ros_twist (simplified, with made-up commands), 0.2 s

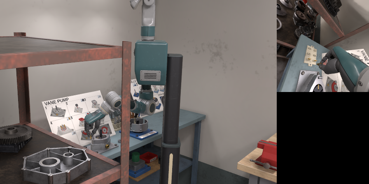R 334 108 117, 17 -14 -97, 87 49 8, 0, tips 15 40 124, 16 53 125, 7 44 63, -10 42 56, -22 41 51. Base. Camera 49 1605 706, 3 -97 -23, -100 -3 3

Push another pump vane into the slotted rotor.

twist: {linear: {x: -0.108, y: -0.167, z: 0.029}, angular: {x: 0.22, y: 0.15, z: -0.52}}
gripper: {position: 0.000}
thumb: {thumb_x: 0.000, thumb_y: 0.000, thumb_z: 0.000}
index: {index_x: 0.000, index_y: 0.000, index_z: 0.000}
middle: {middle_x: 0.000, middle_y: 0.000, middle_z: 0.000}
ring: {ring_x: 0.000, ring_y: 0.000, ring_z: 0.000}
little: {little_x: 0.000, little_y: 0.000, little_z: 0.000}
cmd_vel: {linear: {x: 0.000, y: 0.000}, angular: {z: 0.00}}
